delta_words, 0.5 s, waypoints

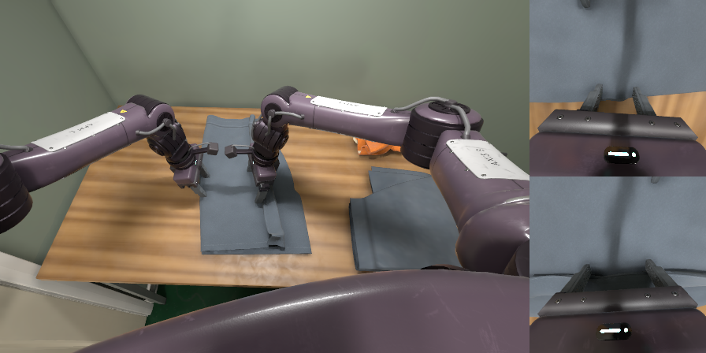R -29 655 393, -21 98 -5, -24 0 97, 100. L -178 657 393, 22 98 0, -2 1 -100, 55. Base. Head -14 57. Camera 1494, 0 84 54, 100 0 0

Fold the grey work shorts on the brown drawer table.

R right 23 down 1 away 6 tipaway 0 L down 4 near 1 tipaway 0 open 1 E500500
